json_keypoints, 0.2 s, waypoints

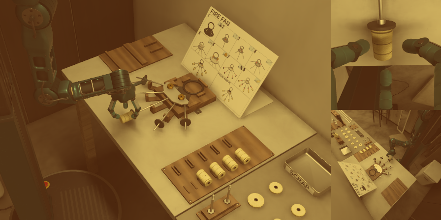R 323 3 78, 2 0 -100, -23 -97 -1, 53, tips 0 -34 153, 30 17 153, -30 17 152. Base. Camera 130 -1200 1324, 20 67 -71, 96 -27 1
{"arm": {"points": [320.6, 2.4, 198.0, 330.9, 38.1, 78.3, 314.5, -32.6, 77.8], "thumb": [0.0, -34.5, 152.6], "index": [30.3, 17.5, 152.9], "middle": [-29.7, 17.2, 152.0]}, "base": [0.0, 0.0, 0.000]}

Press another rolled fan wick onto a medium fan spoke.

{"arm": {"points": [346.9, -37.9, 215.1, 362.9, -4.6, 95.3, 333.3, -70.7, 94.9], "thumb": [0.0, -34.6, 152.5], "index": [30.6, 17.2, 152.9], "middle": [-30.0, 16.9, 151.9]}}
